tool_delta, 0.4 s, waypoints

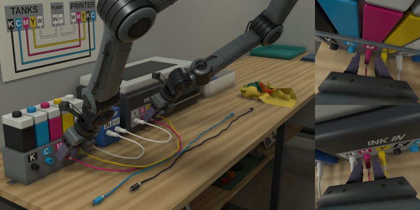R -30 509 1468, -53 76 37, 57 1 82, 29. L -269 509 1129, -53 77 37, 57 0 82, 42. Base. Camera 570, 0 30 95, 100 0 0

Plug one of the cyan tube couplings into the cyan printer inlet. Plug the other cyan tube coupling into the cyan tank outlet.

R500501498500500500513 L501500499 B500500500
